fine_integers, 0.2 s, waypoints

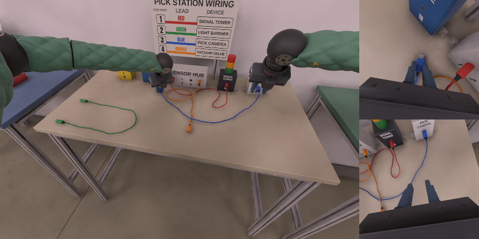R 650 -353 1035, 42 -14 -90, -31 -95 0, 32. L 929 33 877, 41 15 -90, 34 -94 0, 17. Camera 146 -11 1383, 72 -6 -69, -9 -100 0
64990,-35265,103475,29566,-4725,6852,3155,92886,3334,87688,-29427,-5161,-6729,1693

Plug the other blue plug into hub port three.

65023,-35269,103449,29563,-4720,6845,3155,92792,3079,89193,-29528,-4790,-6868,39
